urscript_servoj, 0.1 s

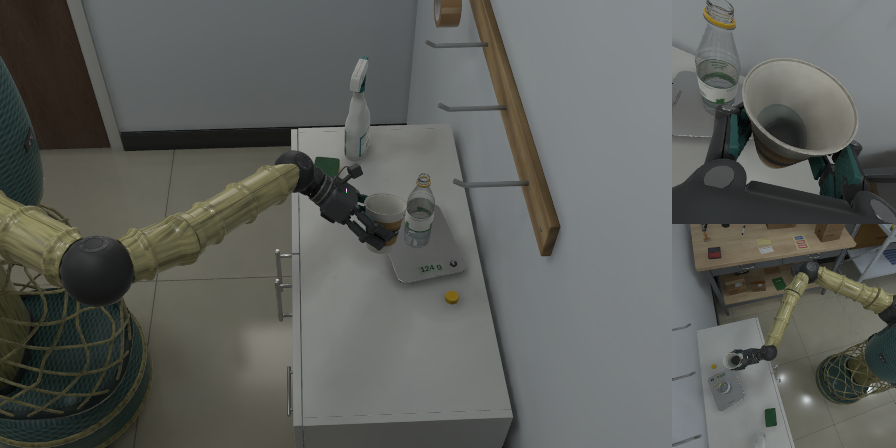R joints 102 40 67 94 40 61 73, 986 -239 1040, 80 -20 -57, -8 -97 23, 73. Torso joints 676. Camera 841 -1312 2291, 3 66 -75, 100 -4 0
servoj([1.7790, 0.7007, 1.1726, 1.6458, 0.6942, 1.0676, 1.2726])
rq_move(90)
set_torso([0.676])

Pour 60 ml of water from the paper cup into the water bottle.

servoj([1.8155, 0.6168, 1.1482, 1.5292, 0.7776, 1.1257, 1.1240])
rq_move(92)
set_torso([0.675])
